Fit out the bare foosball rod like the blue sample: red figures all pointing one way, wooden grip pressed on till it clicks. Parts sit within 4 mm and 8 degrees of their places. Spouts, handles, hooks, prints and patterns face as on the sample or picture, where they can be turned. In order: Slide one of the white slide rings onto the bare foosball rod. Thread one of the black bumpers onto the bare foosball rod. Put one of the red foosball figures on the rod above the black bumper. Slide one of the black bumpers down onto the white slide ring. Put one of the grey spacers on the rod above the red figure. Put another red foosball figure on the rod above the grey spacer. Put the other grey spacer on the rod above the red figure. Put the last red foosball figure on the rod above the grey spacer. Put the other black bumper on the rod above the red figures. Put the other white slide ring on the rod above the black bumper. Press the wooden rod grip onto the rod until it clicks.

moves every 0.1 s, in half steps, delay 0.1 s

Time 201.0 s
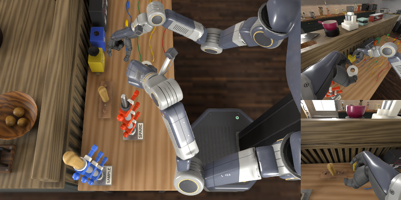C569 R475751394481582446406500534033t515513624i515580625m506544574r490540566l479539560e575754414 L503708360521582553593500463021t515478624i515428625m506455564r490457556l478459551e539725274

L480422434500494500500e483448471
L478426430
L473434426
L471446424
L468468429
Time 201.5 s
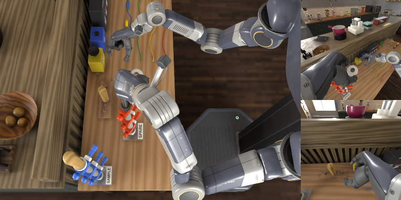C569 R475751394481582446406500533033t515513624i515580625m506544574r490540566l479539560e575754414 L495687339519582554594500466021t515478624i515428625m506455564r490457556l478459551e535710265

L464488437
L470506454
L477516472
L487514487
L493508495
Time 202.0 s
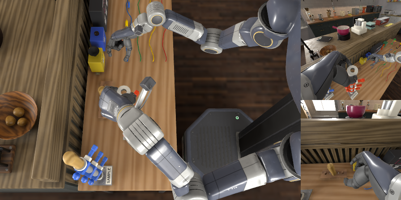C569 R475751394481582446406500533033t515513624i515580625m506544574r490540566l479539560e575754414 L487688328520582554594500466021t515478624i515428625m506455564r490457556l478459551e536710261

L500504498
hold
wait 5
L504500500
hold
Lt501493499
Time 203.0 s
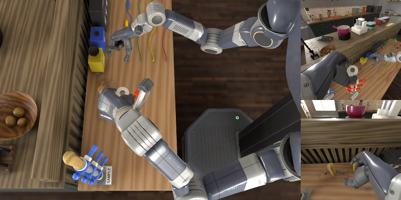C569 R475751394481582446406500533033t515513624i515580625m506544574r490540566l479539560e575754414 L487689328519582554594500466021t515478624i515428625m506455564r490457556l478459551e536710261

hold
R500502498500502500500
R493516489498502500500 L504502498
R484536473496502502500 L504506498
R482554457492502505500 L504510498
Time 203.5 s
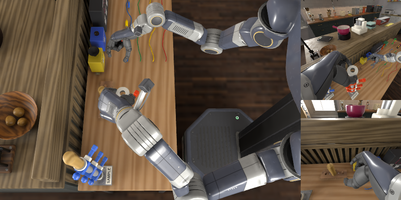C569 R474754392480581445406500534033t515513624i515580625m506544574r490540566l479539560e576755412 L487689328519582554594500466021t516478624i515428625m506455564r490457556l478459551e536711260

R485562447488502505500e520518476 L502512500
R490558451486500505500 L502516500
R488552461486498505500 L504518500
R474550476488500505500 L504524500
R459550486492500503500 L502532500e511522491
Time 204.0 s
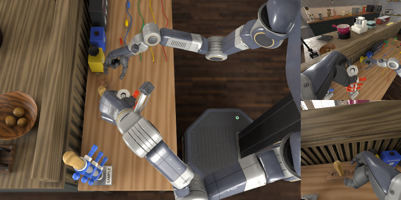C569 R468770380477574436406500534033t515513624i515580625m506544574r490540566l479539560e579759407 L487694328519582554594500466021t516478624i515428625m506455564r490457556l478459551e538715260

R463540485494500503500 L502546500
R478530482496500502500 L502554500
R491518485 L504550498
R497508490 L504540500
R500502496 L502530500
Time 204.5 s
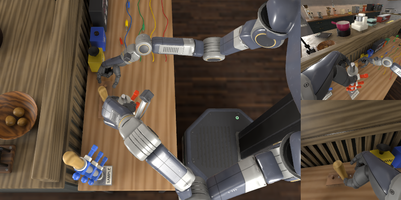C569 R461779376476571433406500534033t515513624i515580625m506544574r490540566l479539560e576757406 L487706328519582554594500466021t516478624i515428625m506455564r490457556l478459551e542723259

L502520500t500495499i500505499
L502510500t500498500i500502500
L502504500t500501500i500499500
Lt500502500i500498500
Lt500503500i500497500
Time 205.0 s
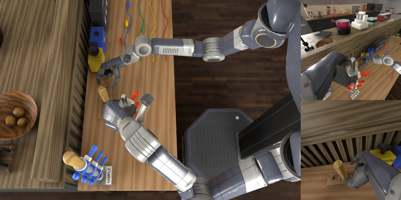C569 R461779376476571434406500534033t515513624i515580625m506544574r490540566l479539560e576757406 L487711328519582554594500466023t516479625i515427626m506455564r490457556l478459551e544727259

Lt500504500i500496500
L502498498t500507500i500494500m500501505r500502503l500501502
L497486484i500495500m500501507r500503504l501502505
L493472468m500501507r500502507l500501504
L498466456t499501500m500500505
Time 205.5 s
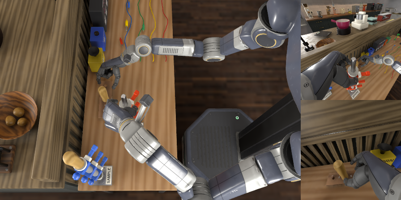C569 R461779376476571434406500534033t515513624i515580625m506544574r490540566l479539560e576757406 L486709325519582554594500466033t516487625i515420626m506457569r490460560l478460555e543725257

L512468451m500500503r500500504l500500502
L544478456m500500502
L573490461r500500502
L583498466l501500502e531528469
L580502469e531524469
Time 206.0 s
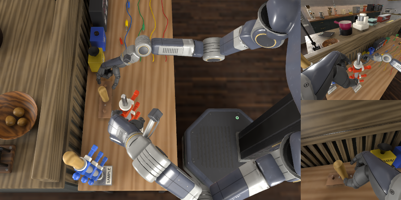C569 R461779376476571434406500534033t515513624i515580625m506544574r490540566l479539560e576757406 L497704314519582554594501466034t515487625i515420626m506457574r490460565l478460557e548728250

L564502476e527514469
L545498482l500500501e523500466
L527498488e515494471
L515498493e510494479
R502498500 L508498497
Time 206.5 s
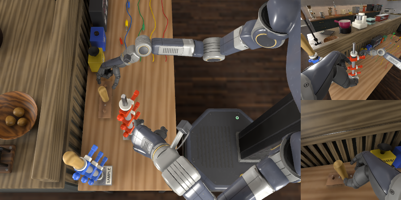C569 R461779376476571434406500534033t515513624i515580625m506544574r490540566l479539560e576757406 L509704308519582554594500466034t515487625i515420626m506457574r490460566l479460559e553729243

hold
hold
R499508488
R494518478t500505500i500496500 L502498500
R492524473t500506500i500495500
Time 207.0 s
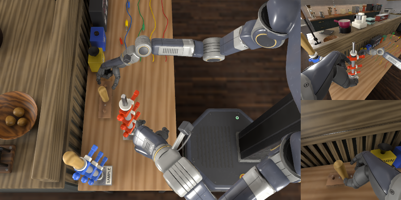C569 R460780374476571434406500534033t515514624i515579625m506544574r490540566l479539560e575757405 L510704308519582554594500466034t515487625i515420626m506457574r490460566l479460559e554728242

R491524471i500495500
R492522473t500504500i500495500
R494518478t500504500i500495500
R497510488i500495500
Rt500504500i500495500
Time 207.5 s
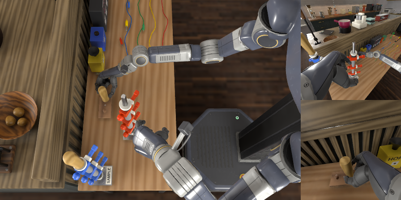C569 R458787367476571434406500534021t515521624i515571626m506544574r490540566l479539560e573757403 L510704308519582554594500466034t515487625i515420626m506457574r490460566l479460559e554728242

Rt500504500i500495500
Rt500504500i500494500
Rt500504500i500499500
R502496500t501505499i501494498r500500499l500500499
R502480500t501511497i502487496m500500497r500500497l500500497
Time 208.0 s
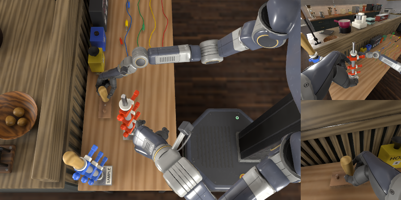C569 R458787367476571434406500534016t515525625i515568626m506544574r490540566l479539560e573757403 L510704308519582554594500466034t515487625i515420626m506457574r490460566l479460559e554728242

R502458500t501516495i502482494l501500497
R504436500500498500500i502484495m500500497r500500497l501501497
R506424497t501517496i502484496m500500497r500500497l501501498
R507412491500496500500m500500497r500500497l501501498e481486514
R513404487500494500500i503483495m500500497r500500497l500500498e477482516
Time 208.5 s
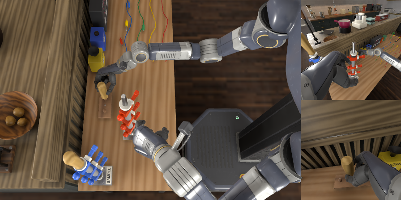C569 R458772366477571434406500533014t515526624i515566625m506544569r490540561l479540555e570755405 L510704308519582554594500466034t515487625i515420626m506457574r490460566l479460559e554728242

R519400482500492500500e475480514
R520400480498492500500m500500497r500501497l500500498
R522402476498490500500
R524404474500490500500m500500497l500501498
R526406474500492500500t502517496i502484495r500501498
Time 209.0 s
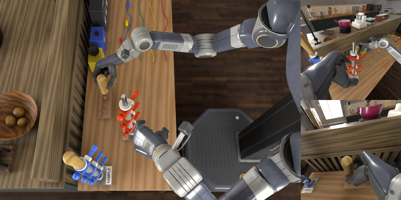C569 R463745360482571432403500526014t515525624i516566625m506544565r490541558l479540552e563749407 L510704308519582554594500466034t515487625i515420626m506457574r490460566l479460559e554728242

R528406471500490500500
R528406471500490500500m500501499r499501499l500501499
R526404474500492500500e457454508
R526404472500490500500e455448508
R528406471500490500500e456446500
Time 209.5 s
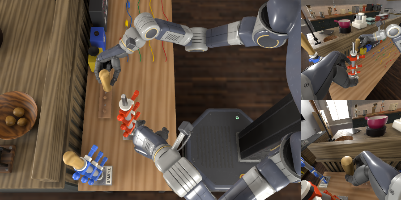C569 R470719353487571431402500518015t515525624i515566625m506545563r490542556l478542551e551738409 L510704308519582554594500466034t515487625i515420626m506457574r490460566l479460559e554728242

R528406471500490500500e457444496
R528406471500490500500e457438494
R528406471500492500500e459436490
R528406471498492500500e463432485
R529408467498490500500e466432483
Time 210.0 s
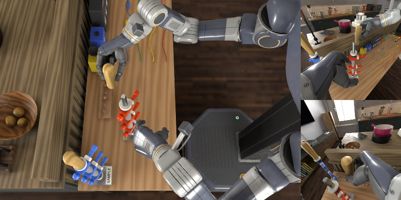C569 R478693344493571430400500509015t515525624i515566625m506545563r490542556l478542551e540720407 L510704308519582554594500466034t515487625i515420626m506457574r490460566l479460559e554728242

R531416461500490500500
R532440457500490500500
R530466453500492500500
R523492460500494500500
R516510473
